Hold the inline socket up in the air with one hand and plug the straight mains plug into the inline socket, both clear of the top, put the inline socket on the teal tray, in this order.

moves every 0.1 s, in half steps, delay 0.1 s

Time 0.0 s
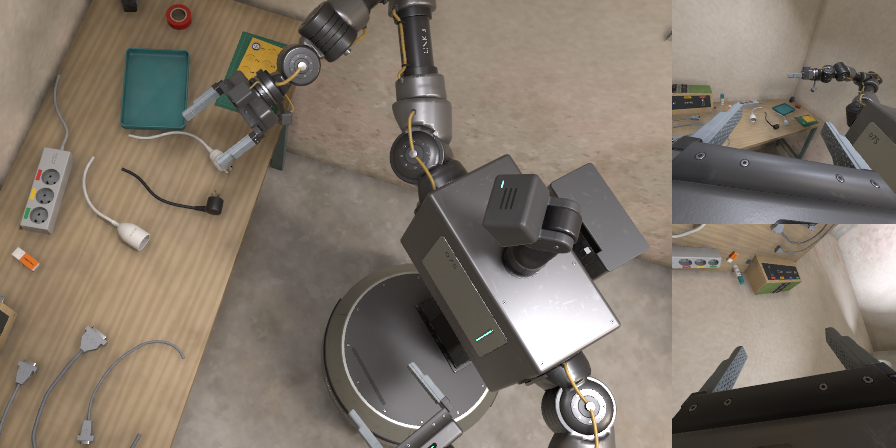C570 R473802393424529442555482418110e564781483 L550791285439507579579498562110e630810185

hold
R500496500 L500496500
R500488500e500488500 L500488500e500488500
R500478500e500476500 L500476500e500476500
R500466500e500466500 L500466500e500466500
R502456499e502460499 L500458500e500460500
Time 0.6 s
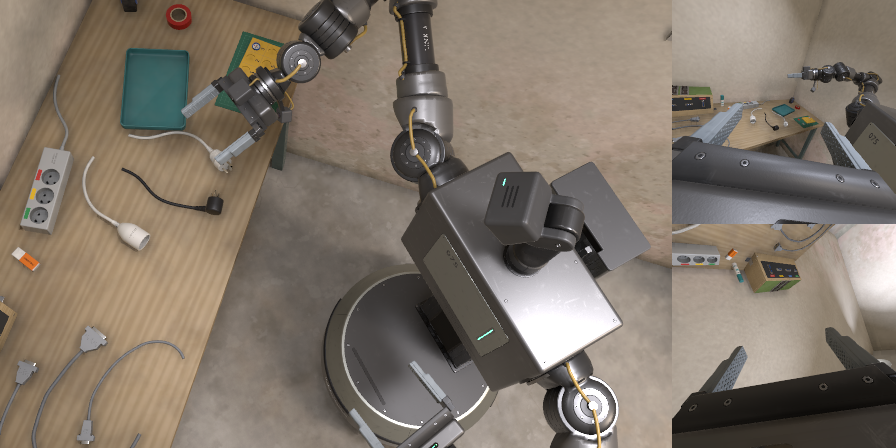C570 R473797393424529442555482418110e564777483 L550786285439507579579498562110e629806185

R500452500e502456499 L500452500e498456501
R500454500e502458499 L502454499e498458501
R500460500e500462500 L500460500e500462500
R500466500e500464500 L500466500e502464499
R500466500e500464500 L500464500e500464500
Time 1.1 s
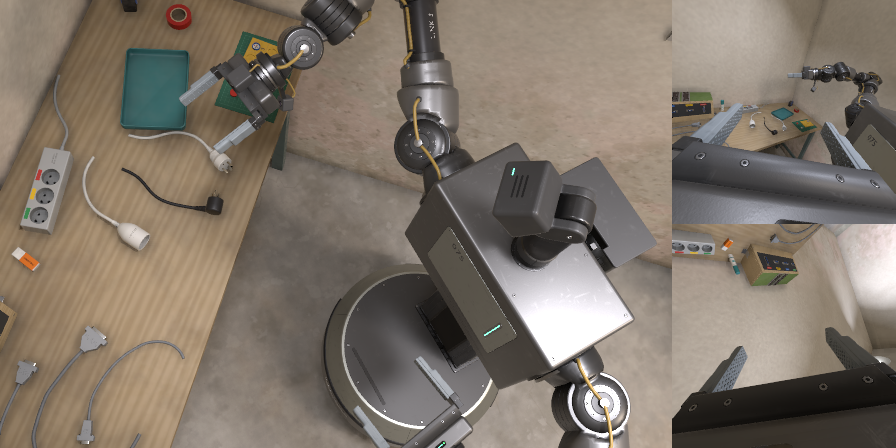C570 R473786393424529442555482418110e565766483 L550775285439507579579498562110e629795185

R500464500e500464500 L500464500e500464500
R500464500e500464500 L500464500e500464500
R500464500e500464500 L502464499e500464500
R500462500e500464500 L502462499e500464500
R500462500e500464500 L500462500e500464500
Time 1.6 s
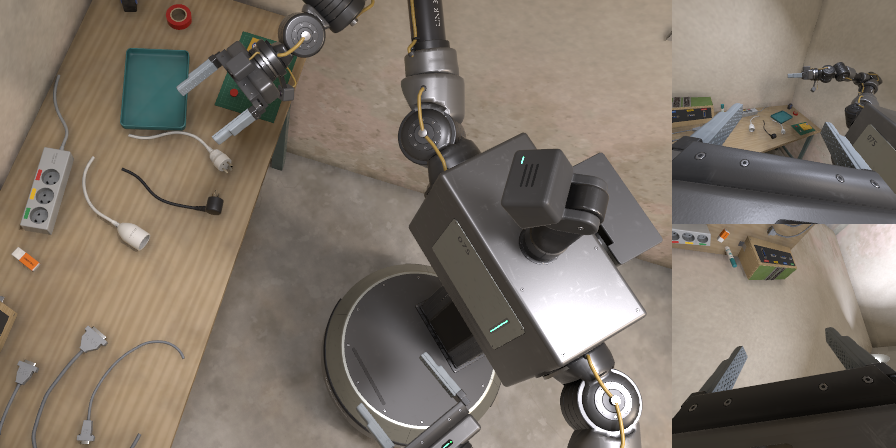C570 R473776393424529442555482418110e565756483 L550765285439507579579498562110e629785185

R500466500e501466502 L500466500e500464500
R500464500e501464502 L500464500e500464500
R502462499e500464500 L500464500e500462500
R502464499e500464500 L500464500e500464500
R500464500e500464500 L500464500e500464500
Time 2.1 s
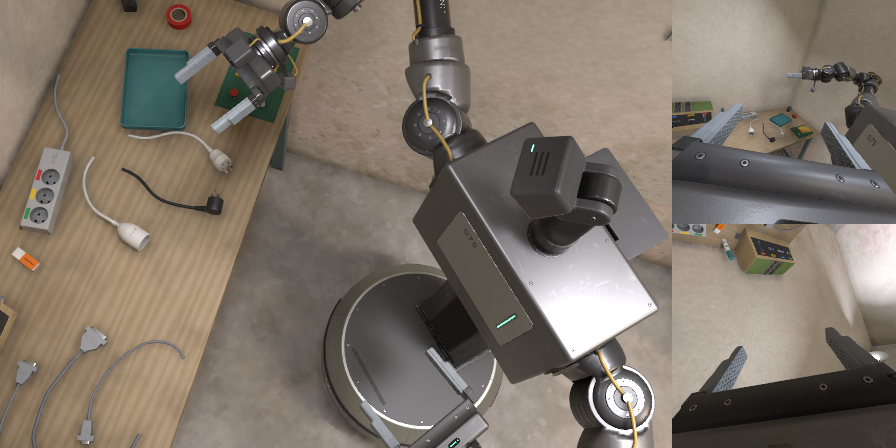C570 R473766393424529442555482418110e565747483 L550755285439507579579498562110e629776185

R500464500e500464500 L500464500e500464500
R500464500e500464500 L500464500e500464500
R500464500e500464500 L500464500e500464500
R500464500e500464500 L500464500e500466500
R500466500e500466500 L500466500e500466500
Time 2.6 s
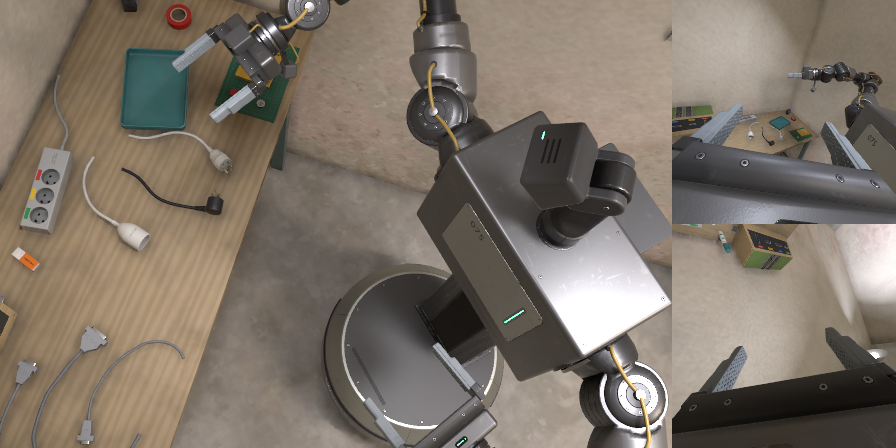C570 R473757393424529442555482418110e565737483 L550746285439507579579498562110e629766185

R500472500e499470503 L500472500e502470499
R500484500e497478503 L502482499e504478499
R500494500
L500500500
hold
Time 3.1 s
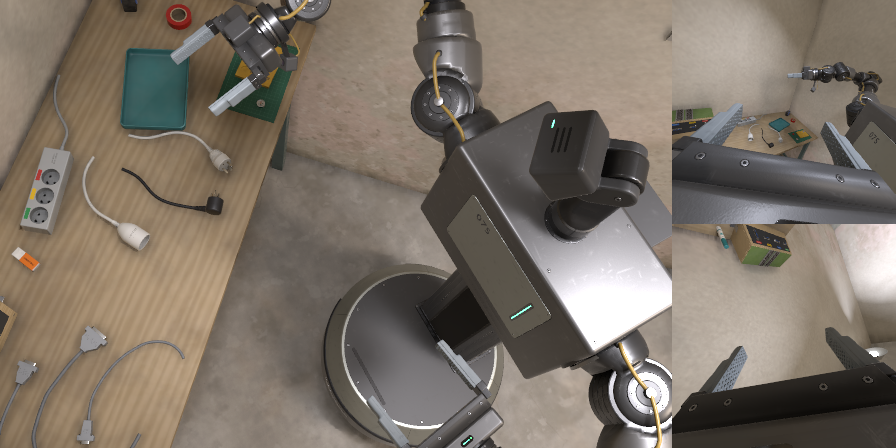C570 R473753393424529442555482418110e564733483 L550742285439507579579498562110e630762185

hold
hold
R497514497497500497460 L489512498497498499460
R492534494491498493460 L473528497494498496460
R484560491483498487460 L453548493492496490460
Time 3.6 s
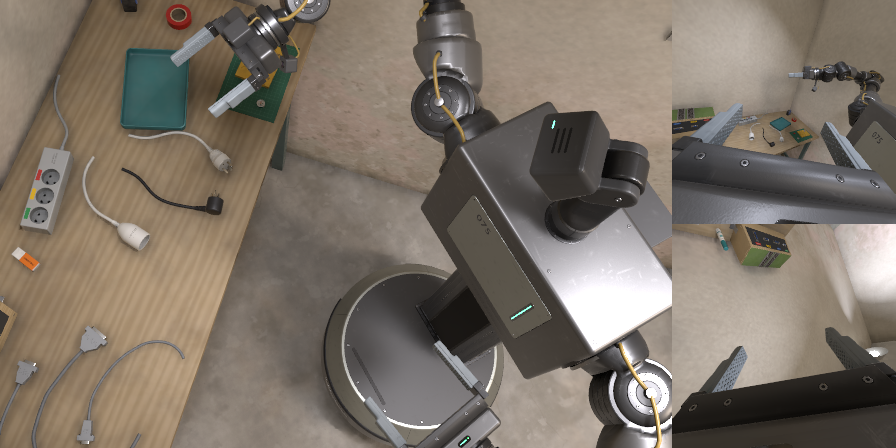C570 R472756393425529441555479419103e563735483 L548744284438509578578498562096e628762185

R477582489479500482460 L435564491489494487468
R471598485478500480471 L425578490487490486500
R471604483481504477500 L423584493486488484500
R473606482485506476500 L425588497488486483500
R473606482488510477500 L427590498490486482500e439512519
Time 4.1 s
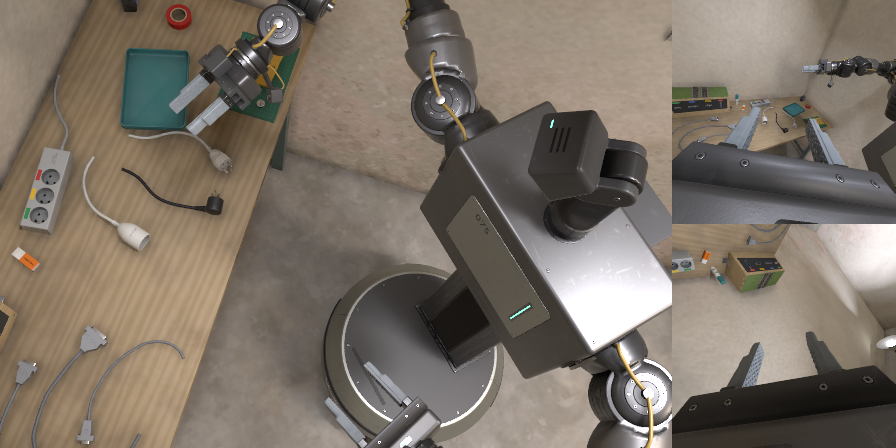C570 R465781389429533437547455424060e550746483 L529765282434526571572495569064e613767188

R473608482492512477500 L429592503490484482500e436514522
R473608482497514478500 L431592509492482482500
R471608483500516477500 L436594516493478481500
R471608483502518476500 L439592519495476480500
R473608482507520477500 L443594526498474482500
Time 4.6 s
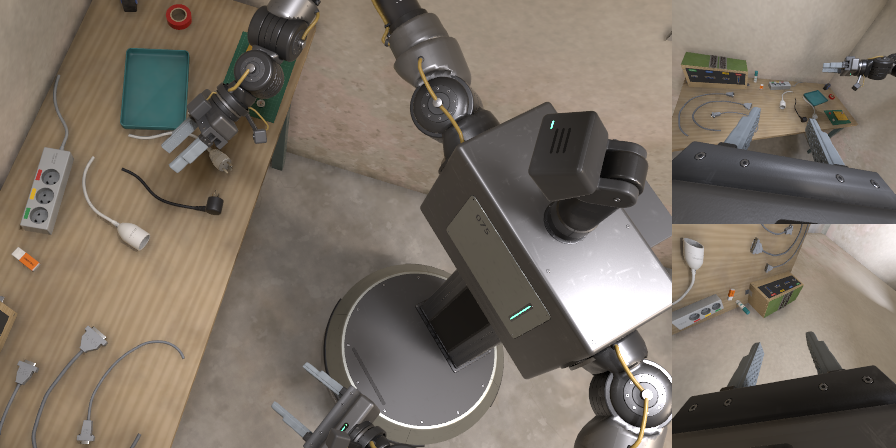C570 R457810384430545445526445421060e531757477 L511789285429542557558489580064e596774196

R474608479510522475500 L447594531500472483500
R474608479512524475500 L453594535500470483500
R473608482515524476500 L457594540502468482500
R473604484517524477500 L461592547505468483500
R475598483519526476500e424552421 L467590552507466485500
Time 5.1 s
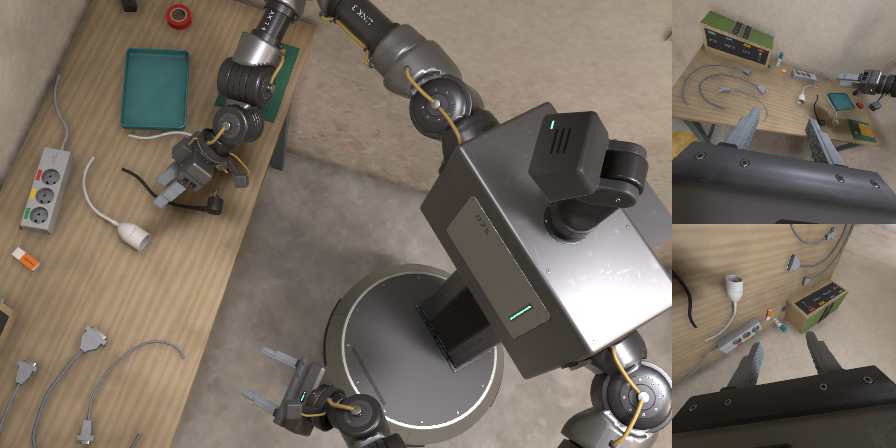C570 R450839379433566467496452412060e512773463 L499815295424553538533480592064e578786211

R478594484521526476500 L474582552507466485500
R478590484522524478500 L479574548508468487500
R480588486524524477500 L485556537507476491500e468530560
R482584485524524479500 L492536526504484494500
R482580485524524479500 L496518514
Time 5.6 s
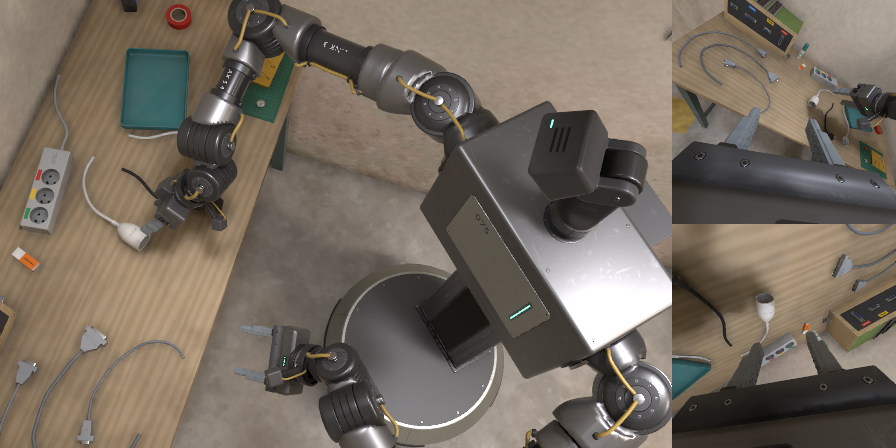C570 R444864375444582495469473409060e495786438 L493832306423559523508472596064e568796227

R484576484524522479500 L501506504502496499500
R487570486522522479500 L502500499
R488564489521520482500 L502498499500500500500
R491548493517516488500
R494532496512510492500
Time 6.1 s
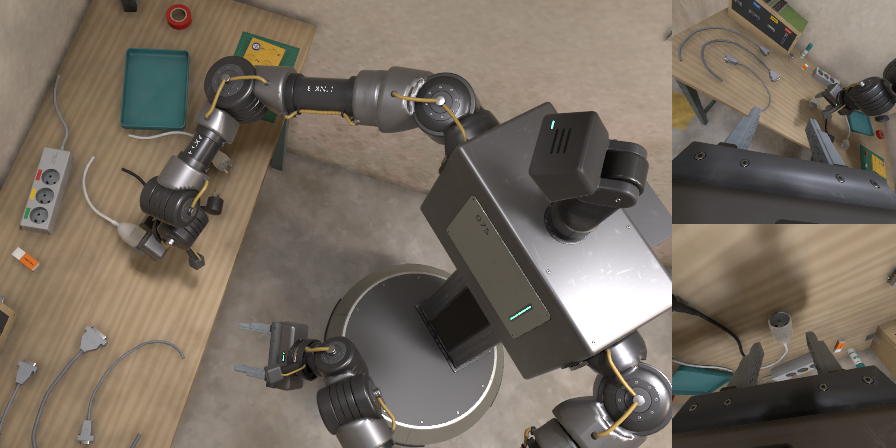C570 R440881372459589520450497413060e488795411 L493833307423559523506472596064e567797228

R497514499507506495500
R500504500
R500500500500500500500
R502500499 L500500500
R500502500
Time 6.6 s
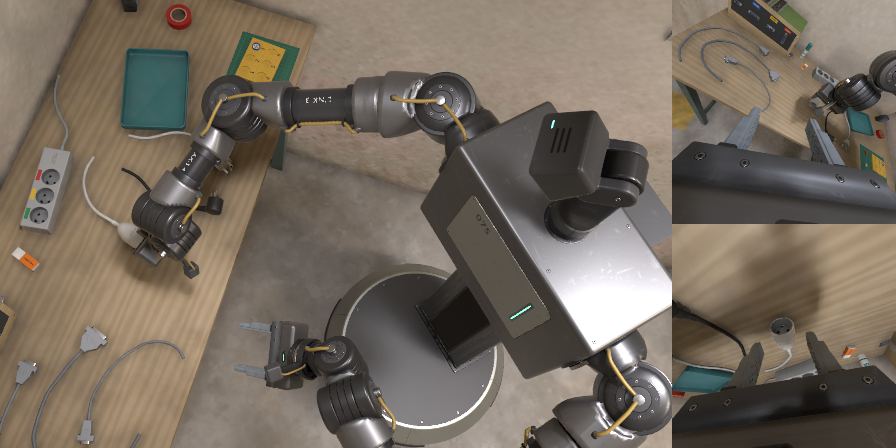C570 R440883371461589524448500415060e488797407 L493832307423559523506472596064e567797228

R495512504
R491524510499502503500
R484540516498502505500
R479550518
R480548515499500503500
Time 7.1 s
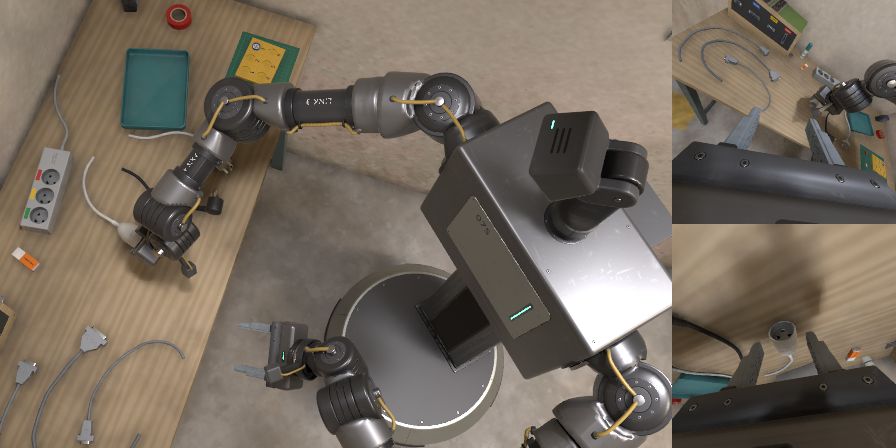C570 R437891374460589523447498415060e490800407 L493833307423559523506472596064e567797228

R482540510
R486530507
R489520504
R494510502
hold
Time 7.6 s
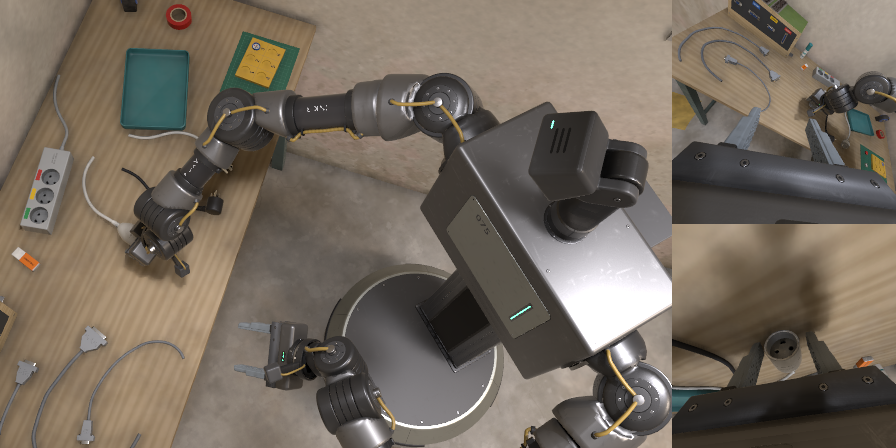C570 R433899376459588523447498415060e491803405 L493833307423559523506472596064e567797228

hold
R500500500500500500460
R502500499500500500460
R502500499500500500460
R501500502500500500460
R500500500500500500460
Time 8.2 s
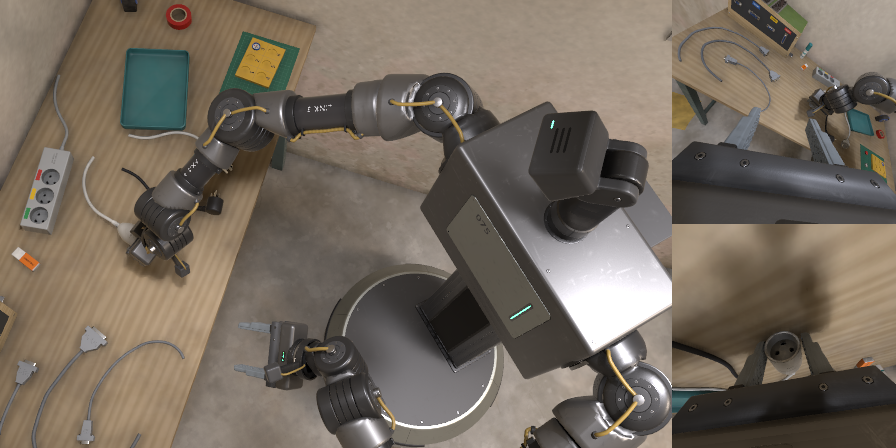C570 R434899376459588523447498415043e491803405 L493833307423559523506472596064e567797228

R500500500500500500490
R500500500500500500490
R500500500500500500490
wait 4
R502484499
R505464496
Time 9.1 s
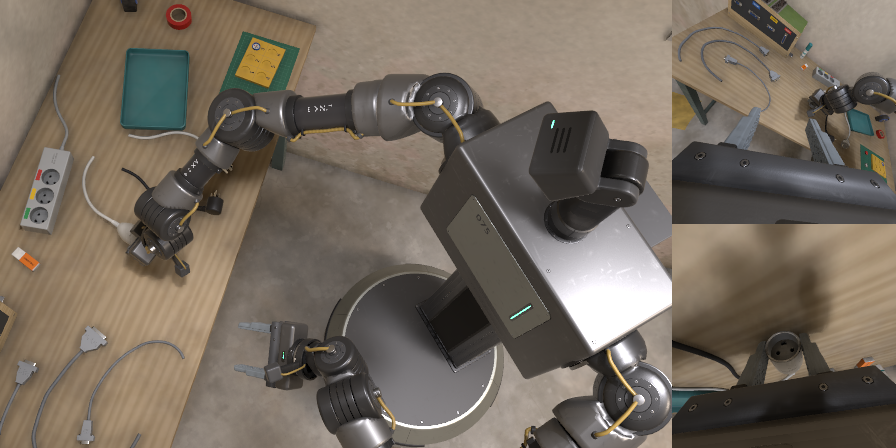C570 R434898376459588523447498415043e491803405 L493833307423559523506472596064e567797228

R510438492e487466517
R518420490
R519404489
R518396490
R512390492e478432503
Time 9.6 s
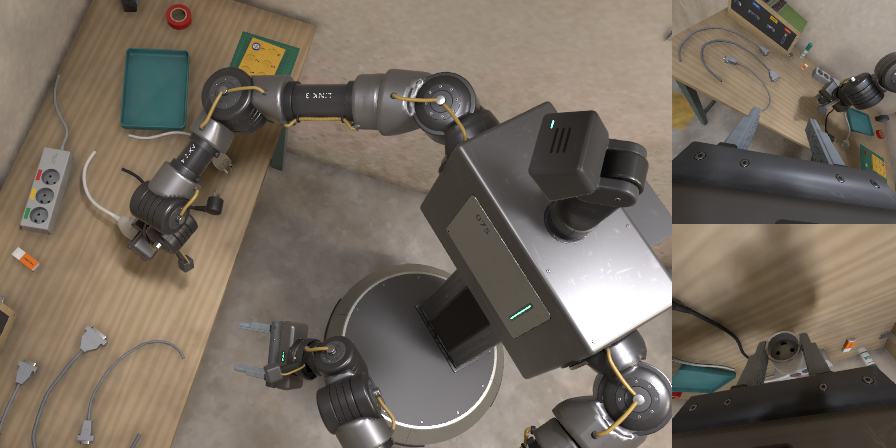C570 R438876373459588522448497415043e487793411 L493832307423559523506472596064e567797228

R508394493501504497500e473412495
R510406486498514494500e472404474
R516424478495524491500e476408462
R516452473492532488500e482426455
R517478471491536486500e489456451
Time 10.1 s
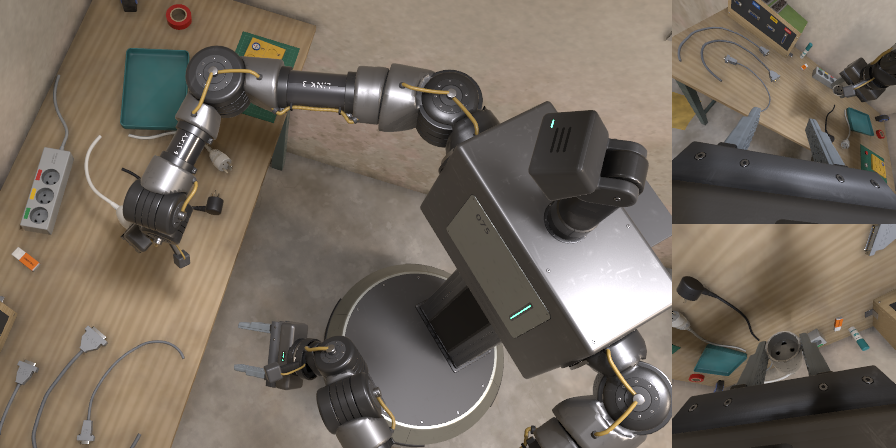C570 R441855369467591524435496424043e481771405 L493833307423559523506472596064e567797228

R517494469489536487500e492468454
R514498468489534487500e495470455
R514496468489534487500e496474457
R516494467490534489500e499470462
R516496467490534489500e499474462
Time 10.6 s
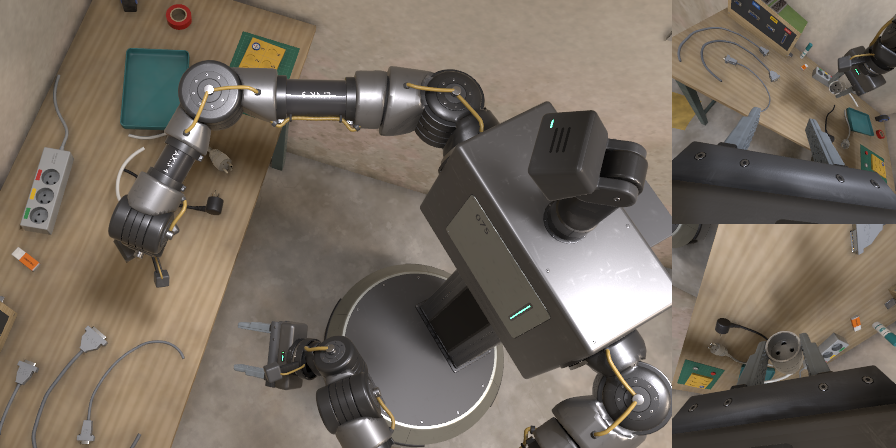C570 R445854361486596522414499449043e480763393 L493833307423559523506472596064e567797228

R516494467489534487500e501476466
R516496467489534487500e501480468
R516498467489534487500e499484473
R513496466490534489500e502488474
R513496466490534489500e500498481
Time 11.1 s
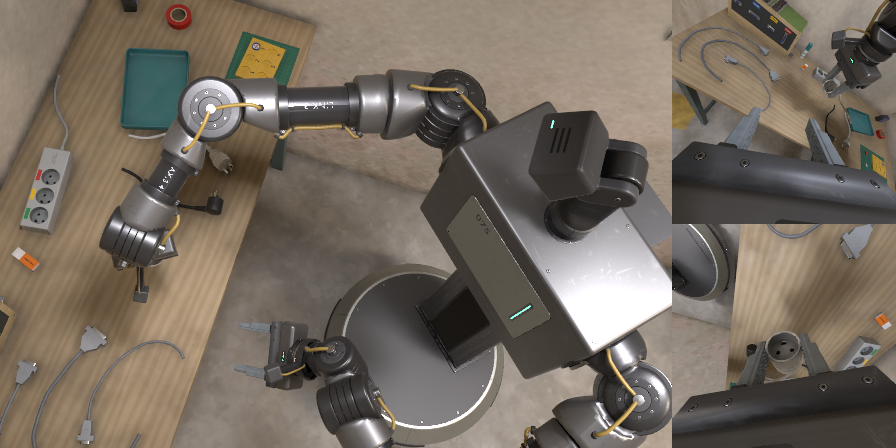C570 R449854352503599514403506478043e480758385 L493832307423559523506472596064e567797228

R515494465487534488500
R516496467487534488500e502502495
R514496468489534487500e500498489
R513494466489534487500
R513494464490534489500
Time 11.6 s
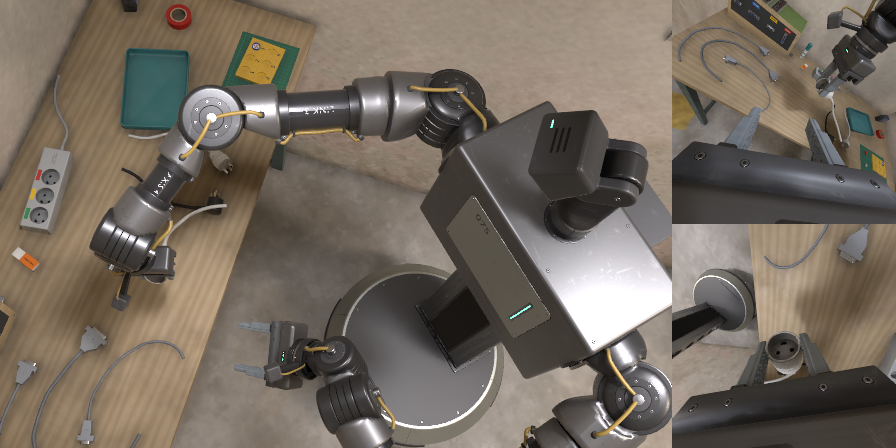C570 R453852343517599501402517508043e481759383 L493832307423559523506472596064e568797228

R513496464490532489500
R513496464489534487500
R513496466487534488500
R512494466488534489500
R512494466489534487500
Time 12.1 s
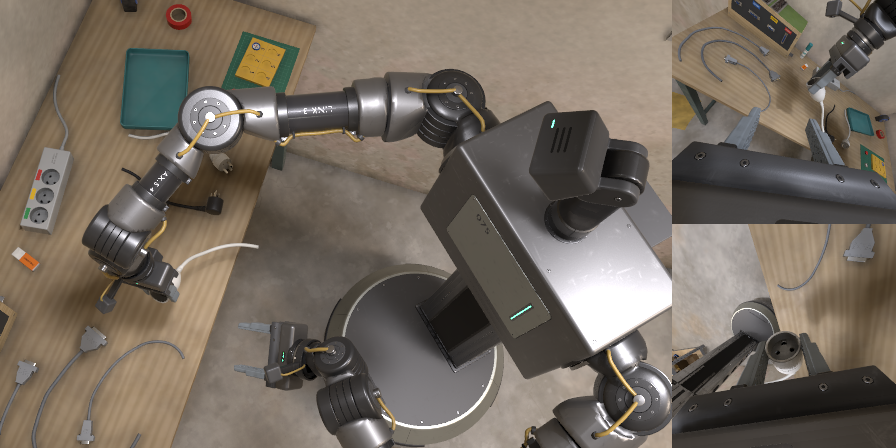C570 R456851333525596484411529535043e480764385 L493833307423559523506472596064e568797228

R513494464489534487500
R512494462489534487500
R512494462487534488500
R511494464487534488500
R510494467490534489500
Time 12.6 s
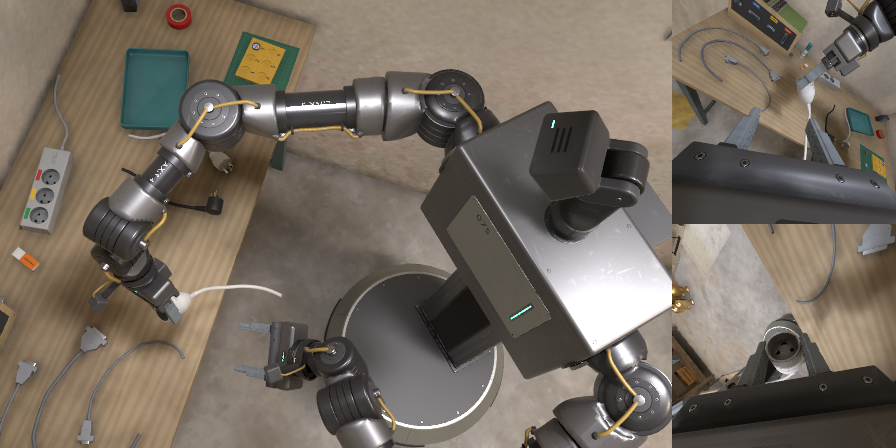C570 R459850323528590466430543557043e480770390 L493833307423559523506472596064e568797228

R509492465489534487500 L498502501
R510492463487534488500 L486510503
R509494465487534488500 L471522508
R508494468490532489500 L454536514
R507494470490528489500 L442544516
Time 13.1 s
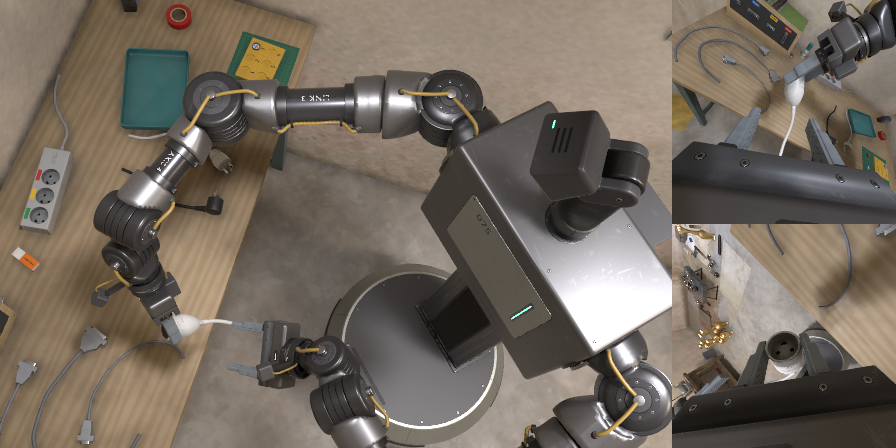C570 R461848314524583450456556570043e482777397 L487837308423559523506472596064e567799231

R507496477491522493500 L448540516
R505496483494516494500 L462530511
L480516505
hold
R502500499500500500500
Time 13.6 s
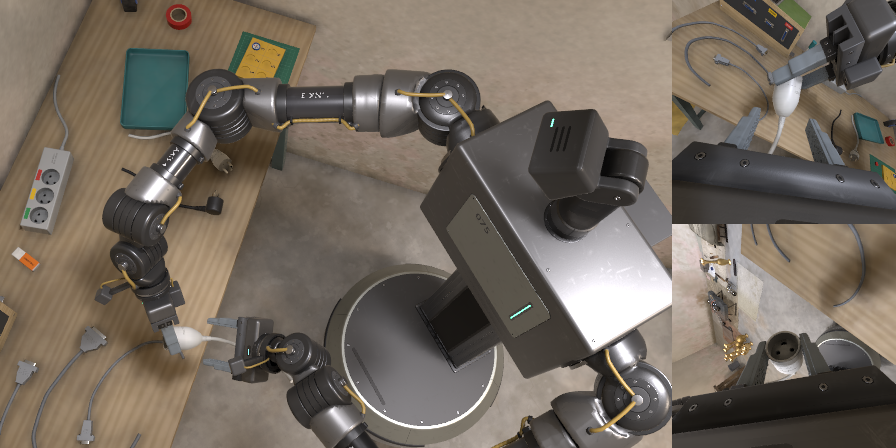C570 R462848310521579443467561572043e482781399 L479844311423559523506472596064e564801237

hold
hold
hold
L487510505500498500500
L473520507
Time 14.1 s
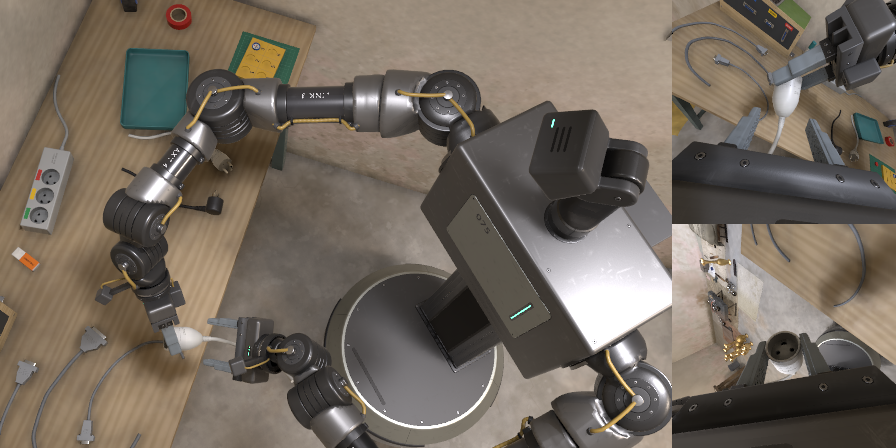C570 R462848310521579443467561572043e482781399 L478844311423559522506472596064e564801237

L463528511
L460530512501500502500
L465526510
L477518506
L488510502
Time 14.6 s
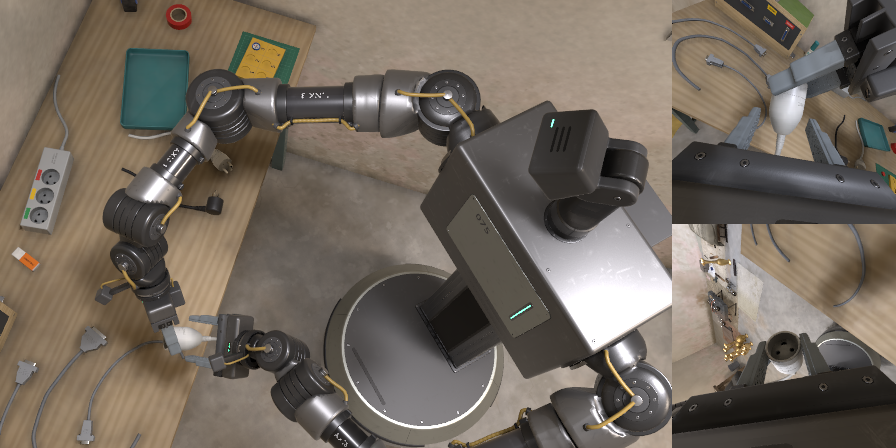C570 R462848310521579443467561572043e482781399 L468851313422559522506471596064e561802245

hold
hold
L502498499500500500460
L502498499500500500460
L500500500500500500460
L500500500500500500460
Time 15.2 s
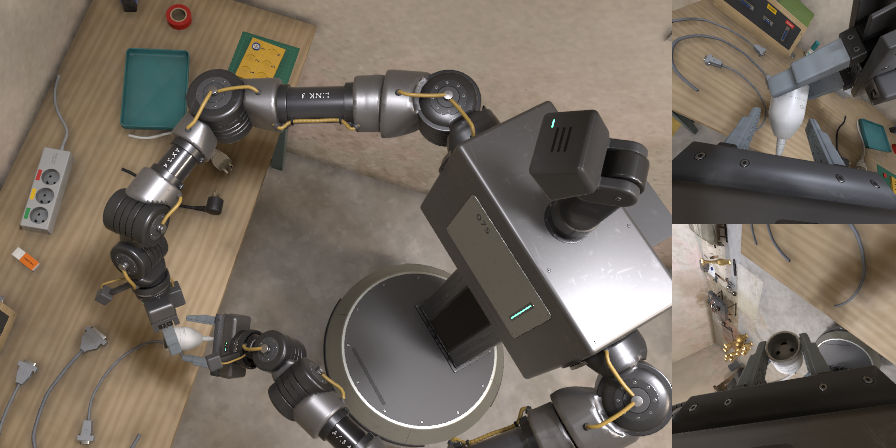C570 R462848310521579443467561572043e482781399 L468851314422559522506471596052e561803245

L500500500500500500460
L502500499500500500490
L502500499500500500490
L500500500500500500490
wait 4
R500498500500500500523
hold
hold
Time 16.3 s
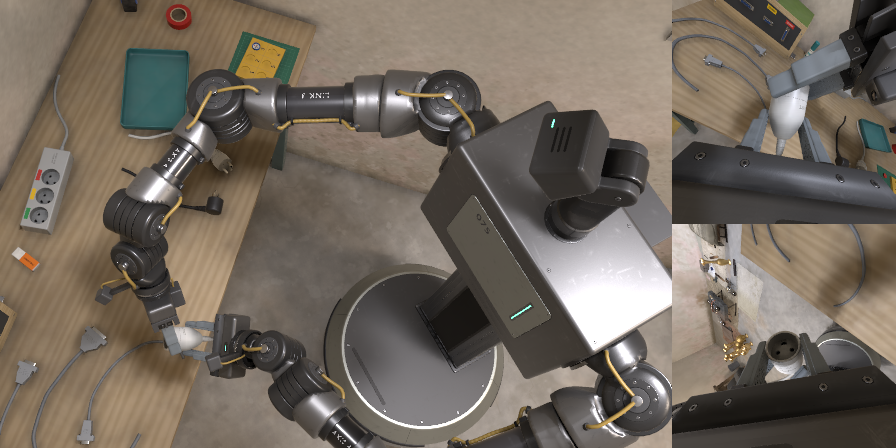C570 R462848310521579443467561572043e482781399 L468852314422559522506471596042e561803245

hold
hold
hold
R501498502
R499494504
R496480514
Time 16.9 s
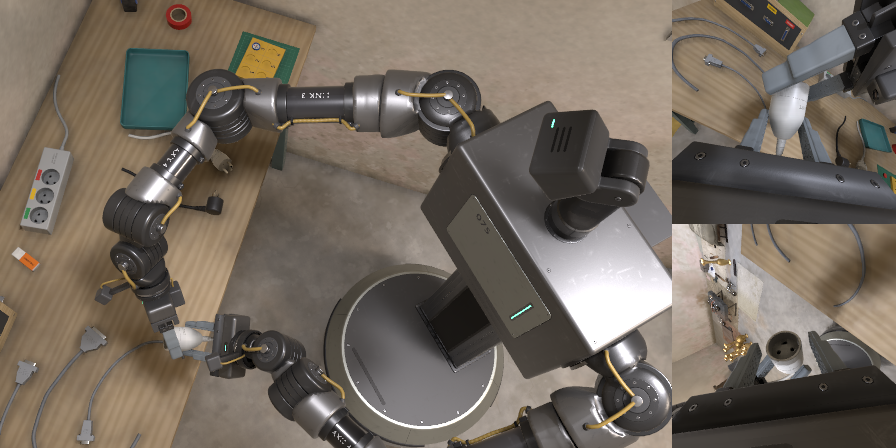C570 R462848311521579443467561572066e482780400 L468852314422559522506471596042e561803245

R492464526
R491464548503506497500
R495480576506514494500 L503498501
R502506597512520492500 L504500505502500499500
R505528606515526488500 L505500513506502498500
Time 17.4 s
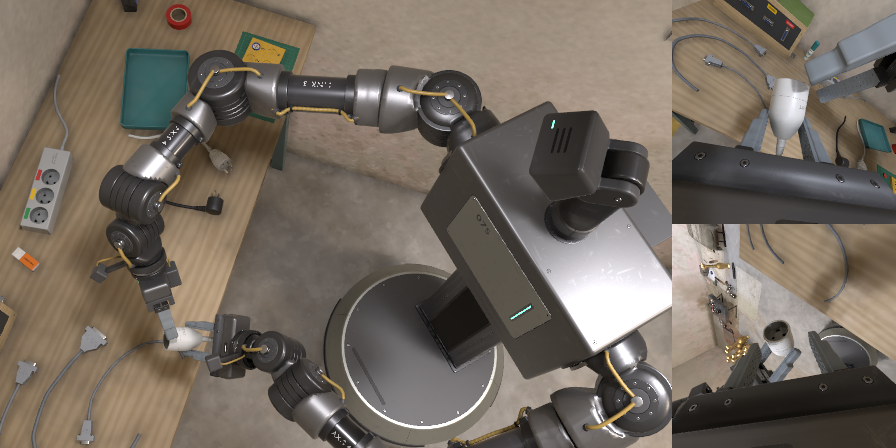C570 R460842323519581444474559576066e484777413 L468852314422559522506471596042e561803245

R510540607515530488500 L506502523513504495500
R512544606516530486500e528502579 L509506531519508493500
R512542606516528486486e527500571 L513508536525510491500
R509542605517528488500e529504564 L514506542529510492500
R512544606517530488500e532506563 L516506547530510489500
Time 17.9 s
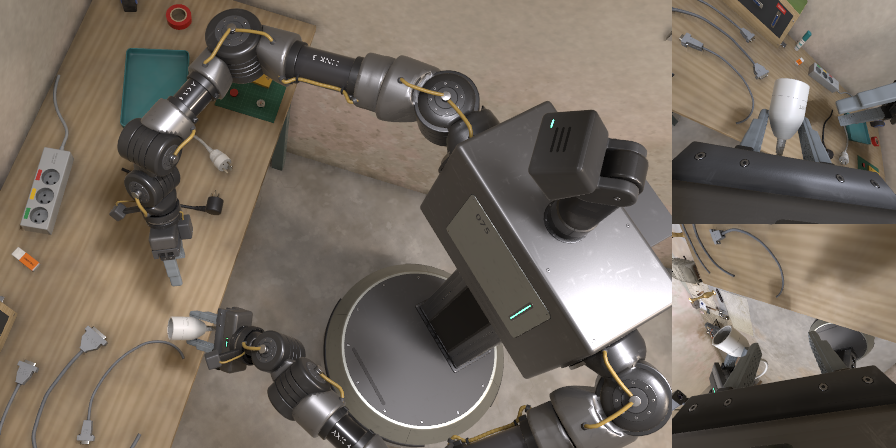C570 R462852352515586452502548588066e491779433 L470853321427558536509456589042e562807247

R512544608516530486500e531500557 L515504550530512489500
R510544609516530486500 L515506548530512489500
R510544607517530488500 L514504542527510493500
R512544606517530488500 L512504534523508492500
R513542605517530488500 L509502525517506494500
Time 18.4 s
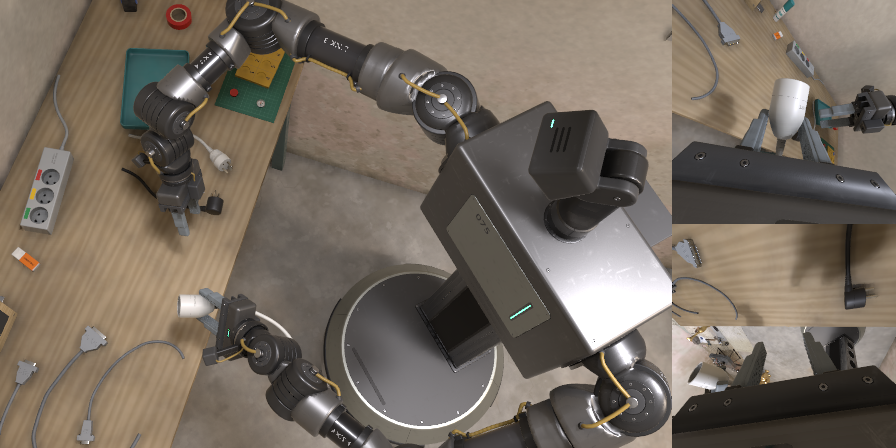C570 R465864380514591461532533589052e499779447 L474855333436552557512433574042e564812251

R514542607517530488500 L505500515509504497500
R512544606517528488500 L504500505504502499500
R512544606517528488500
R512542608517530488500
R513540604515530488500 L500500500
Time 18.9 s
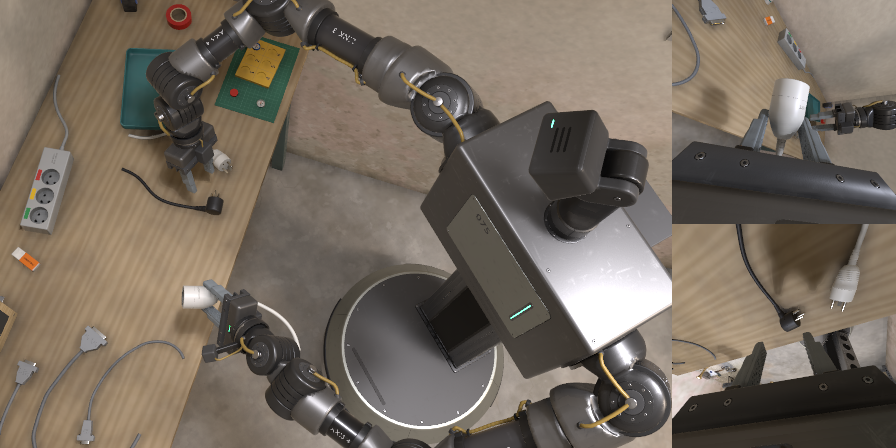C570 R468875409515595472558515580052e505780455 L475855336439550562512429569042e564813251

R511538598515528488500
R510532583514522491500
R509524562510516492500
R504516537507510495500
R501506515
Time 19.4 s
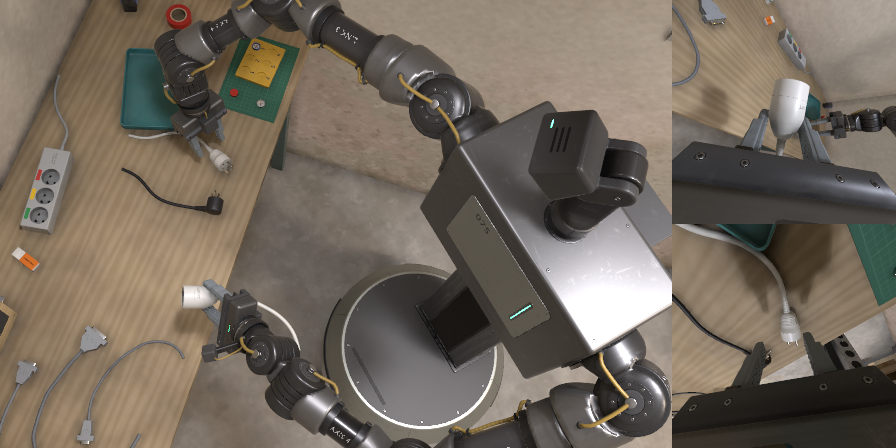C570 R471884431519596479574501567052e507782456 L475855336439550562512429569042e564813252

hold
hold
hold
R503510497500502500500
R508524493501504502500
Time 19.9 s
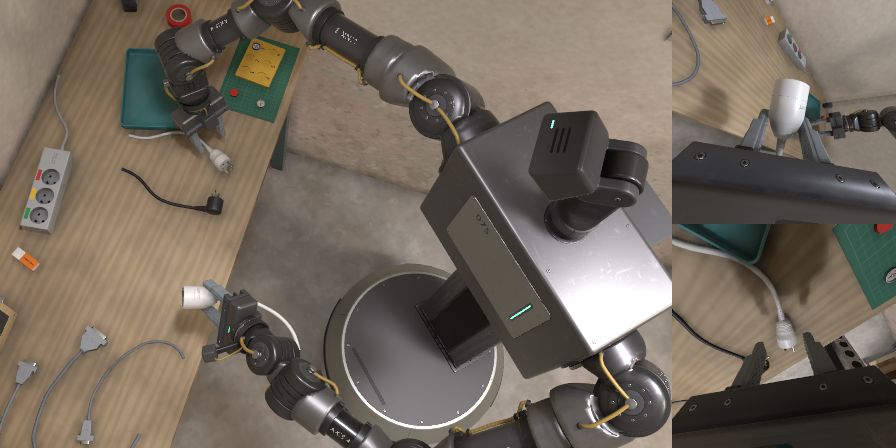C570 R471885431519596479575500566052e507782456 L475855336439550562512429569042e564813252

R512542487e500512494
R512550487501502502500
R511546488
R507540491
R506530492
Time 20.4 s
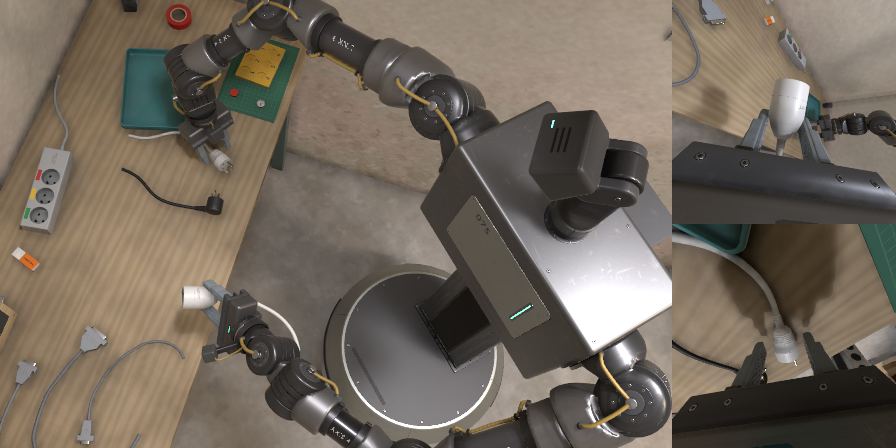C570 R474896429517596479576500565052e507788453 L475855336439550562512429569042e564812252

R504522494
R502512499
hold
hold
R502498499502500499460
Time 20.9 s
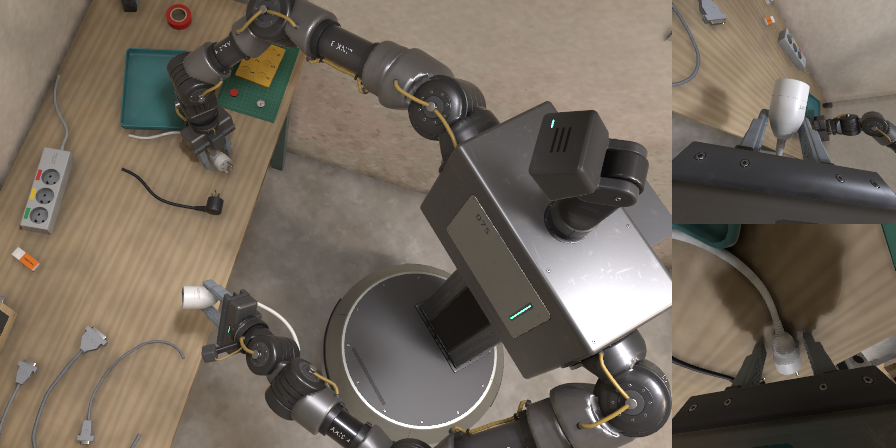C570 R474900428517596479576500565052e506790452 L475855336439550562512429569042e564812252

R502498499502500499460
R501500497500500500460
R499500498501500502460
R500500500500500500467
hold
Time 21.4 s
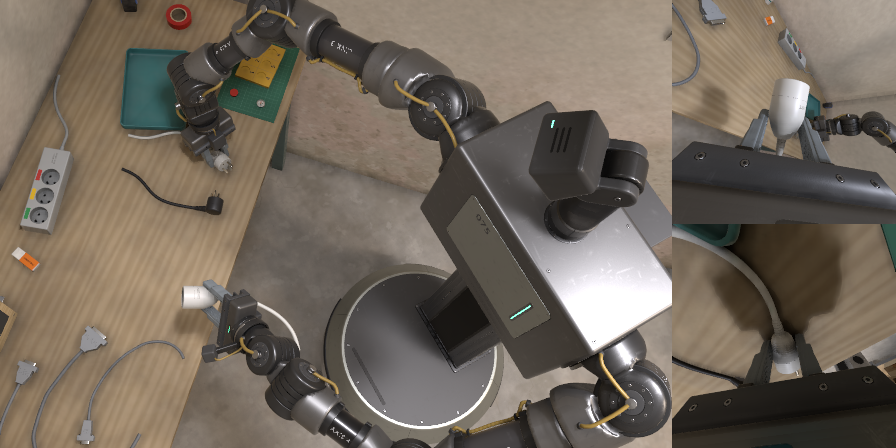C570 R474900428517597480576500565032e506790452 L475855336439550562512429569042e564812252

hold
hold
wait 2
R500482500
R499464498501498502500
R498442494504490505500
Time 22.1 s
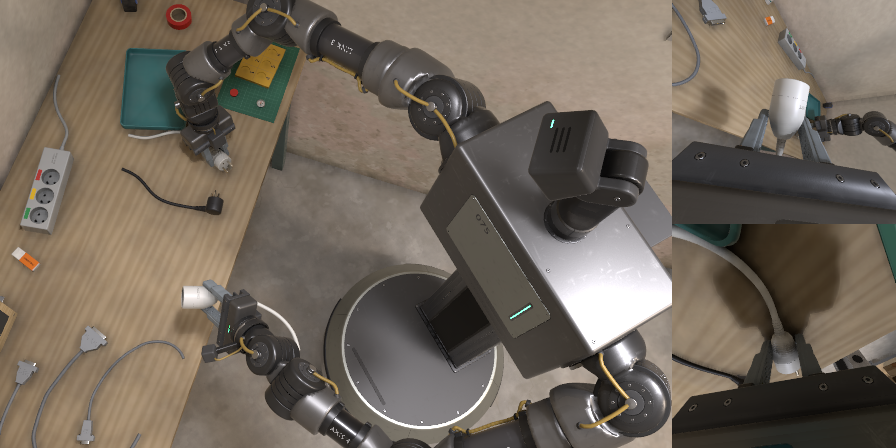C570 R474896428517597480576500565032e507787454 L475855336439550562512429569042e564812252

R500430489507480508500
R499428484508472512500
R495436480510468511500
R495446479511468513500
R493450479509466514500
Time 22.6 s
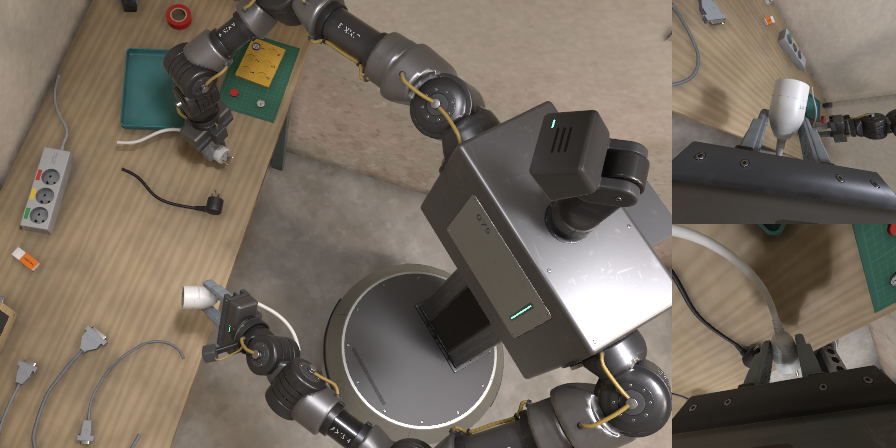C570 R473879424510599492558501582032e508778458 L475855336439550562512429569042e564812252

R493452479508466516500
R493452479506466517500
R495454479508466516500
R493454473505468515500
R484454455501468516500
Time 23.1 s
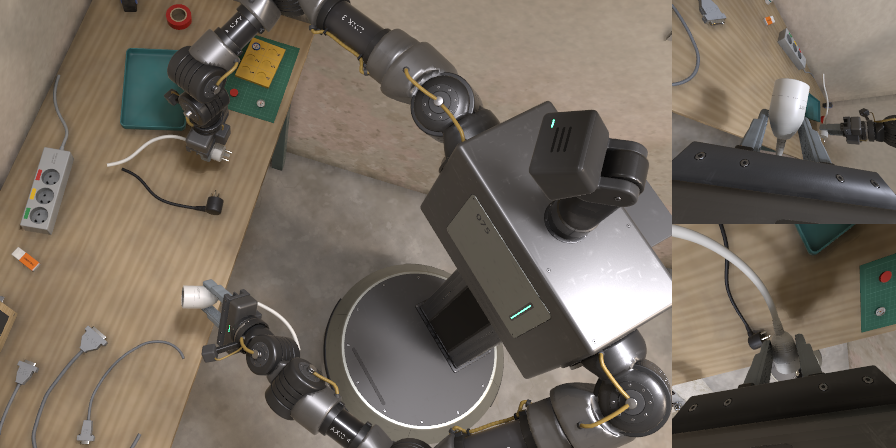C570 R471867418497600499529502596032e509773460 L475855336439550562512429569042e564812252

R478456436495470515500
R470466415485476512500
R466474397475482509500e476502474
R464480390473486507500e472504469
R464480390472488505500
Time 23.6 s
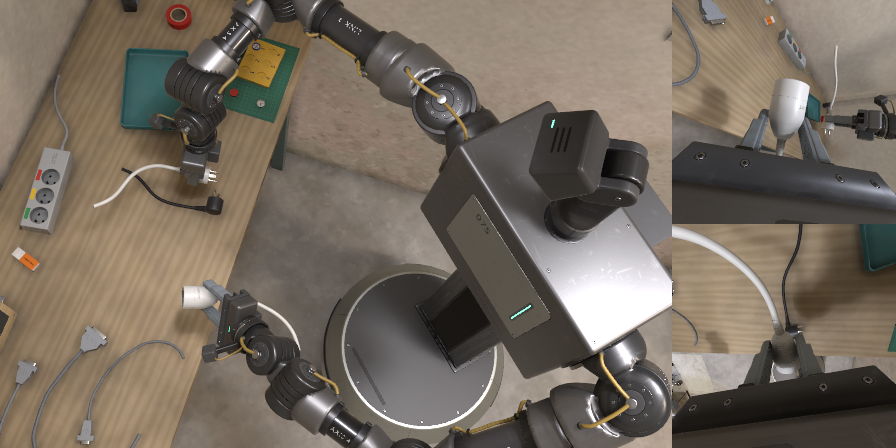C570 R463858395488598483508518598032e504773455 L475855336439550562512429569042e564812252

R464480390472488505500
R462478392470490506500
R464480392470488506500
R464480392470488506500
R464478392472488505500
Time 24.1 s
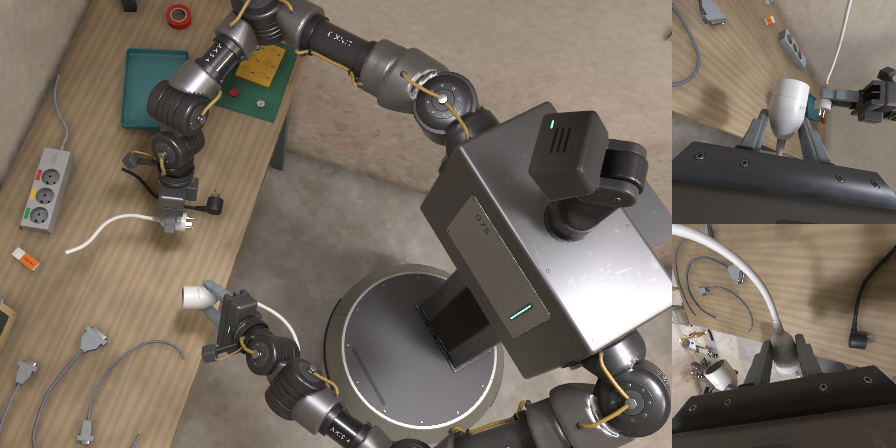C570 R453853366487589457497543590032e497778444 L475855336439550562512429569042e564813252

R464478392472490505500
R464478392473490507500
R468478395473488507500
R485482402472490505500e482518455
R504488414476492504500
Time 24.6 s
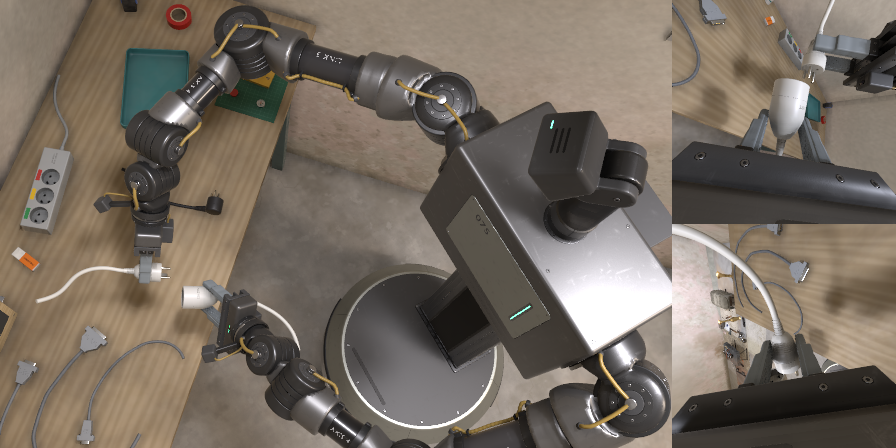C570 R445848338488575435485563576032e491784431 L475855336439550562512429569042e564813252

R522496448484494503500
R534502482
R523502500
hold
hold
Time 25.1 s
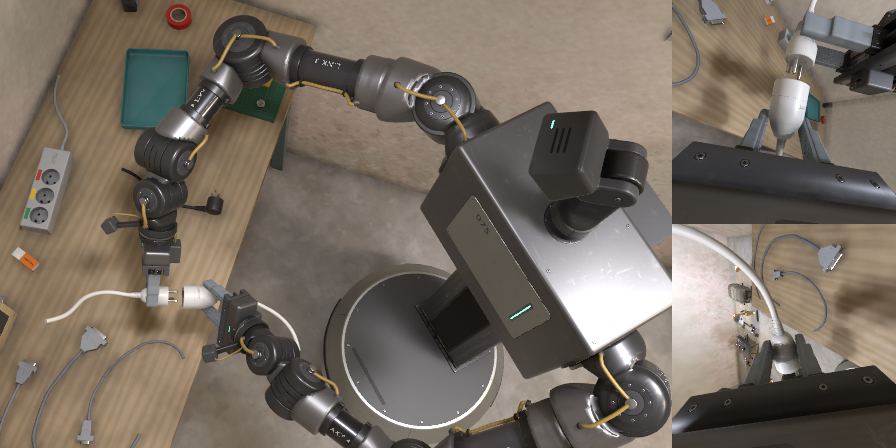C570 R450848331489570430483568571032e492787430 L475855336439550562512429569042e564813252

R499500498
hold
hold
hold
R502498499
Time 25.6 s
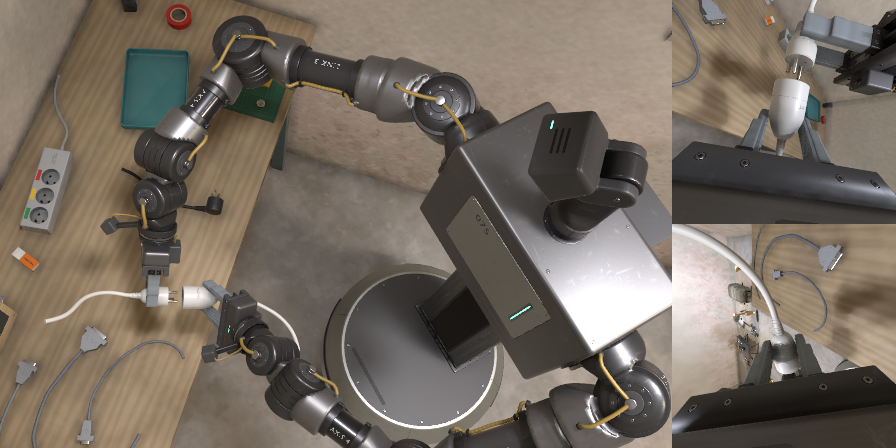C570 R450848331489571430483568571032e492787430 L475855336439550562512429569042e564813252

hold
hold
hold
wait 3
R509506501499498498500
R515512501498496494500
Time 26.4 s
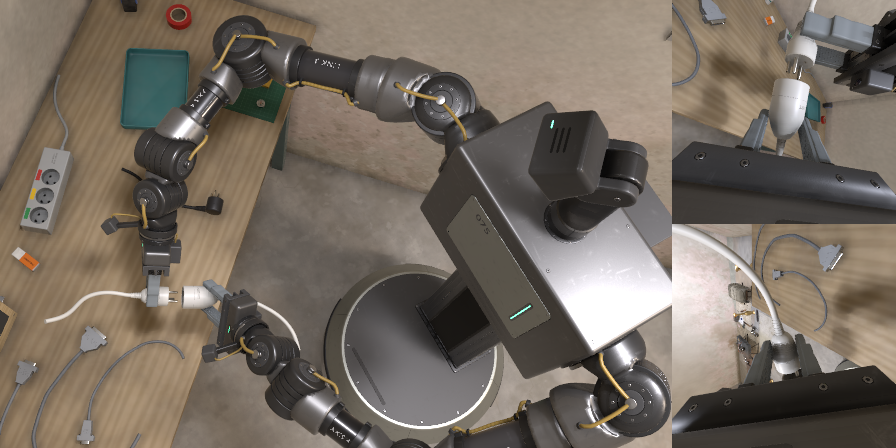C570 R450848331489571430483568571032e492787430 L475855336439550562512429569042e564813252

R520512502
R522506501499498498500
R519502500
R515502499
R511502500
